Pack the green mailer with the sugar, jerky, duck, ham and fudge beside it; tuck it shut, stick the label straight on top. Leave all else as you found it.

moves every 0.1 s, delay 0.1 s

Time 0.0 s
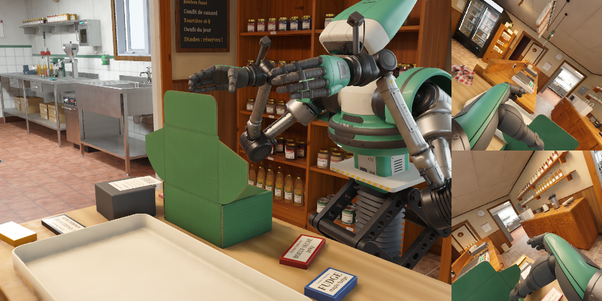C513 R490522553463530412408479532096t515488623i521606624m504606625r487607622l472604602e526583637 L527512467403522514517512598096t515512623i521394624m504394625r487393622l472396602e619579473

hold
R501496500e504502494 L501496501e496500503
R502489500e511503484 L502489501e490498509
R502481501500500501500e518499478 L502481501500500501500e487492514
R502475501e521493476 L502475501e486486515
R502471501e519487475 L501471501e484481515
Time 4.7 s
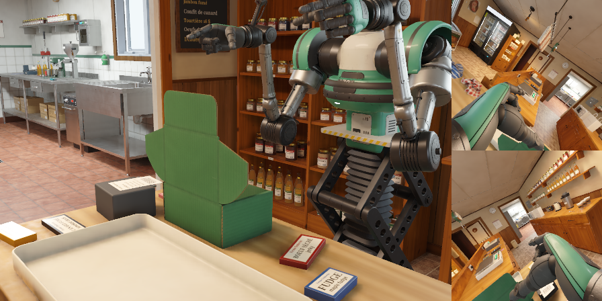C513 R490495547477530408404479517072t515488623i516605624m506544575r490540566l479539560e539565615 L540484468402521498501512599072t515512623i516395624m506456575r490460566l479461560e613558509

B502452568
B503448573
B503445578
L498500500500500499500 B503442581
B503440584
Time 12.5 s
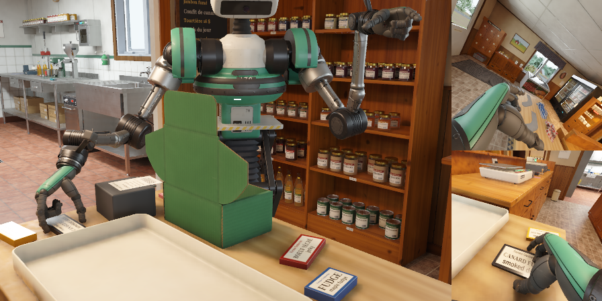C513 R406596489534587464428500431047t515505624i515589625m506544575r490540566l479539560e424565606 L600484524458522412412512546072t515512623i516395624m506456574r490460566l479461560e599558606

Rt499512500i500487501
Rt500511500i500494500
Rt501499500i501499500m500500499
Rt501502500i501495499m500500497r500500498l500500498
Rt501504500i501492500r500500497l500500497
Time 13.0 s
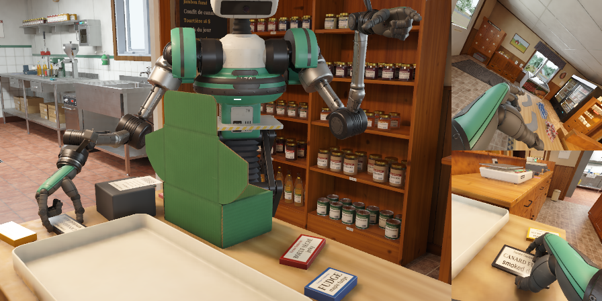C513 R406596489534587464428500431037t515511625i515582625m506544574r490540566l479539560e424565606 L600484524458522412412512546072t515512623i516395624m506456575r490460566l479461560e599558606

Rt500508499i500490499m500500497
Rt500509499m500500497r500500497l501500497
R500500500t500510499m500500497r500500497
Ri501491499m500500497l501501498
R500499501m500500497r500500497l500500498
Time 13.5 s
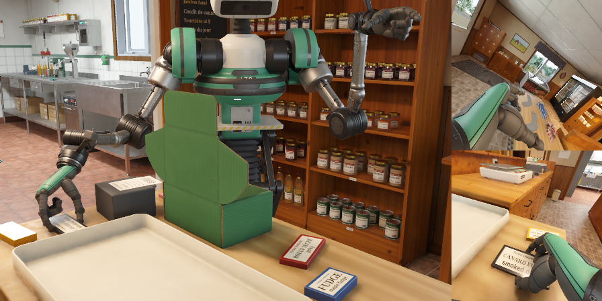C513 R406596489534587464428500431035t515511624i515579625m506544569r490540561l479539555e424565606 L600484524458522412412512546072t515512623i516395624m506456574r490460566l479461560e599558606

R501489503
R504475507500500499500m500500497r500501497l500500498
R510461517
R518455528501498498500m500500497l500501498
R525457538501497498500m500501498r499501498
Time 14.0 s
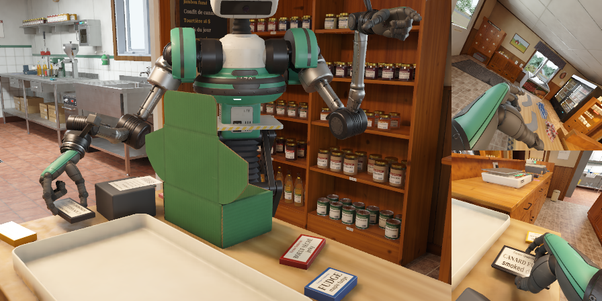C513 R410582496535587465428501431035t515511624i515579625m506544565r490541558l479540552e422566611 L600484524458522412412512546072t515512623i516395624m506456574r490460566l479461560e599558606

R531463543502497498500
R537474545502496499500
R542482545502495500500m500501499r500502499l500501499
R547490543503495501500
R551494540503496502500
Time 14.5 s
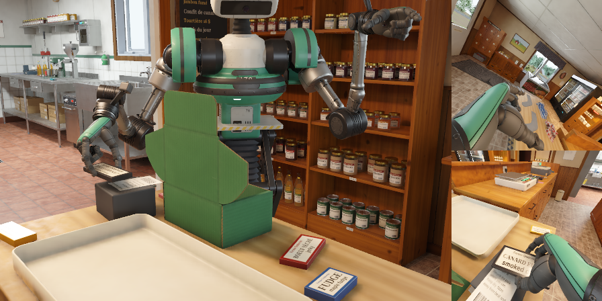C513 R430569518537588469432503426036t515511624i515579625m506545563r490543556l478541551e424570625 L600484524458522412412512546072t515512623i516395624m506456574r490460566l479461560e599558606

R557496532501497503500
R561496522500498503500e511506506
R564496507499500503500e513505488
R563494492497503504500
R560494478496505505500
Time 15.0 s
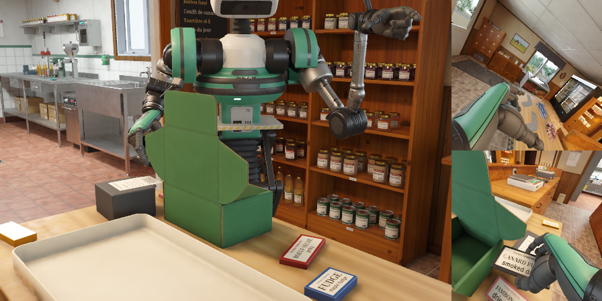C513 R460567526531589468432497426036t515511624i515579625m506546563r490543556l478541551e431573624 L600484524458522412412512545072t515512623i516395624m506456574r490460566l479461560e599558606

R556495467496506505500
R551496459496507505500
R547496455495507506500
R545497454496508507500e533484451
R542500455497508507500e526476449
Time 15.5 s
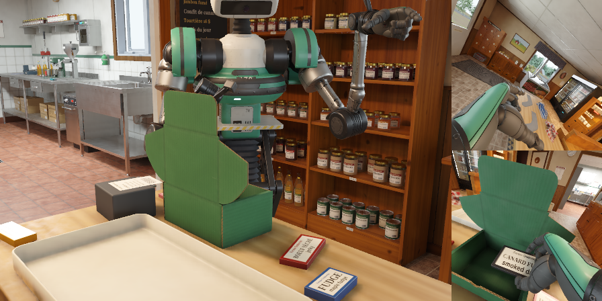C513 R486566505517589458424485436036t515511624i515579625m506546563r490543556l478541551e450570599 L600484524458522412412512545072t515512623i516395624m506456574r490460566l479461560e599558606

R531504462497507506500e517475459
R521508473498505504500e514482475
R511507485499503501500e509491489
hold
R499501500
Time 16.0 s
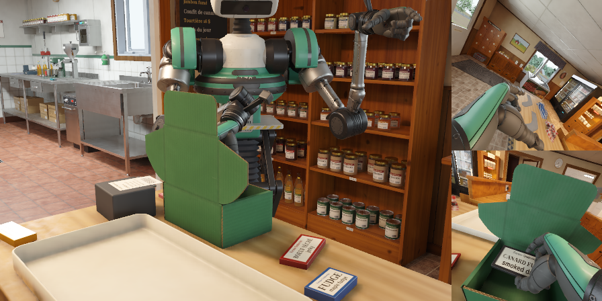C513 R496568493508589455420478444036t515511624i515579625m506546563r490543556l478541551e457562586 L600485524458522412412512546072t515512623i516395624m506456574r490460566l479461560e599558606

hold
hold
hold
R498513500502499498500e494502502
R496527501504498495500e489505506
R495539502506497493500e489508511
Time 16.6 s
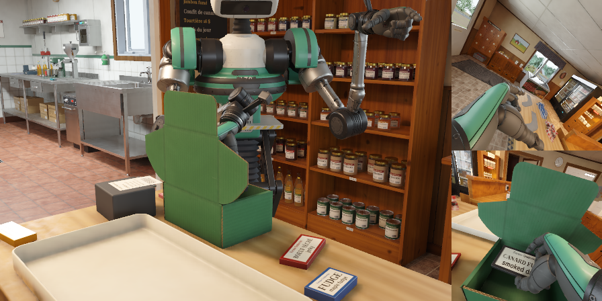C513 R496572493510589456421481442036t515511624i515579625m506546563r490543556l478541551e455564587 L600484524458522412412512546072t515512623i516395624m506456574r490460566l479461560e599558606

R495542502507496492500e491509513
R495539502506496493500e492508512
R496532502505497494500
R497524501504498495500
R498518500503498496500
